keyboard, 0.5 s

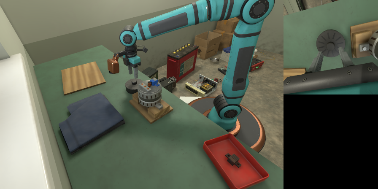R -82 485 771, 0 100 0, 59 0 -81, 48. Base. Camera 1391, -4 64 77, 100 7 0

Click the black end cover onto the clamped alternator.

> a1 f51
